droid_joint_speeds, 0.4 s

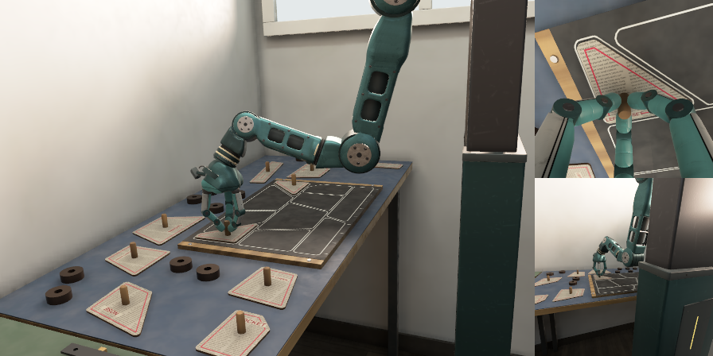R joints -12 7 104 20 -77 150, 457 115 863, 0 0 -100, -73 -69 0, 11, tips 0 -13 151, 12 7 151, -13 7 152. Torso joints 731. Base. Camera -77 1104 1287, 38 -89 -27, -93 -37 -6

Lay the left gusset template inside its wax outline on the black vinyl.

[0.00, 0.01, 0.05, 0.00, -0.05, 0.02, 0.82, 0.000, -0.031, 0.001, 0.023, 0.016, 0.001, -0.023, 0.016, 0.001, 0.000, 0.000, 0.000, 0.000]
